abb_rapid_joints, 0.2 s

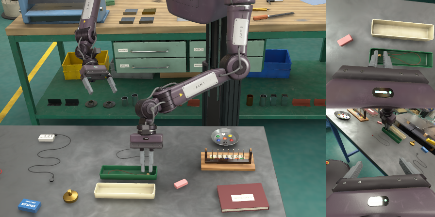R joints 65 59 -111 90 -5 32 -154, 475 -141 134, 19 85 -50, 94 0 34, 110. L joints 17 18 -31 72 17 -68 -123, 584 275 36, 36 36 -86, 70 -71 0, 15. Torso joints 885. Camera 1198 1127 959, -53 -65 -54, -75 66 -4
T_ROB_R: MoveAbsJ [65.1,59.1,-111.0,90.4,-5.1,31.6,-154.4], vmax, fine, tool0;
T_ROB_R: g_MoveTo 110.0;
T_ROB_L: MoveAbsJ [17.0,17.5,-30.7,71.7,16.5,-67.9,-122.6], vmax, fine, tool0;
T_ROB_L: g_MoveTo 14.7;
Set_torso [884.7];

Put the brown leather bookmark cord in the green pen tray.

T_ROB_L: MoveAbsJ [16.7,19.4,-31.0,78.0,16.7,-73.3,-122.8], vmax, fine, tool0;
T_ROB_L: g_MoveTo 54.7;
